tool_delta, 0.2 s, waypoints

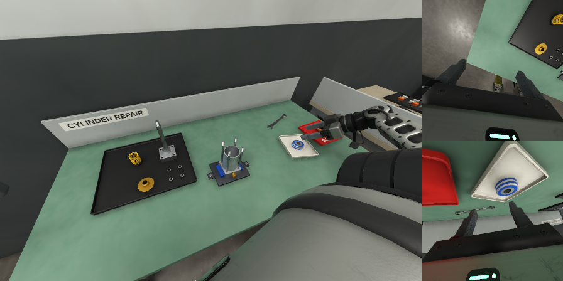R 422 412 464, -55 71 45, -63 0 -78, 70. L -409 224 77, 0 100 0, 84 0 54, 110. Base. Head -33 45. Camera 477, 0 71 71, 100 0 0

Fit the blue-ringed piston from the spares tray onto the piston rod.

R496525508487500488500 L500500500 E501500
